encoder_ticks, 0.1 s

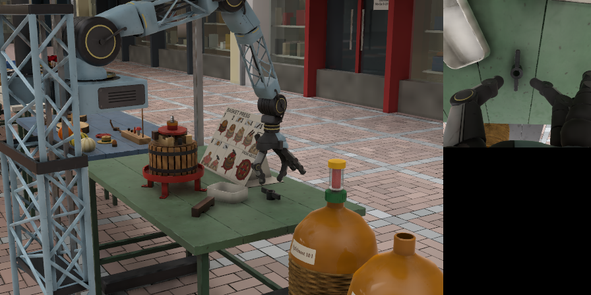R joints -3 70 3 83 -7 27 17, 787 67 86, 0 0 -100, 99 -12 0, 54, tips 0 -40 176, 30 125 157, 0 37 178, -30 124 157. Torso joints 702. Camera -624 -1579 707, 57 79 -23, 81 -58 -1
2013,2842,2086,2996,1969,2358,2244,54,0,-40,176,30,125,157,0,37,178,-30,124,157,702

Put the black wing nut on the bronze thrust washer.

2012,2864,2085,2981,1969,2353,2243,52,0,-40,176,30,125,157,0,35,178,-30,125,158,702
